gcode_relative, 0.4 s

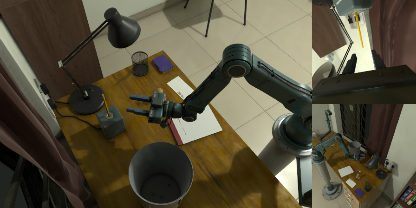R 624 45 230, 99 7 7, -7 100 0, 45. Camera 407 550 1064, 13 -53 -84, -98 -22 -1

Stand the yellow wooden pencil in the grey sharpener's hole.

M2
